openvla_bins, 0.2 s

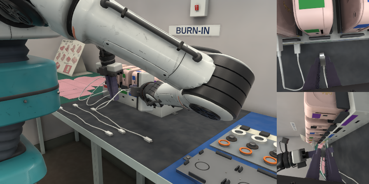R -21 -9 866, -32 -6 95, -2 100 5, 12. L -112 24 1007, 12 91 40, 74 19 -65, 15. Base. Camera 349, 0 -96 -28

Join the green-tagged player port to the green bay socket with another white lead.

118 122 135 153 116 125 0 134 127 135 128 139 131 0 128 128 128
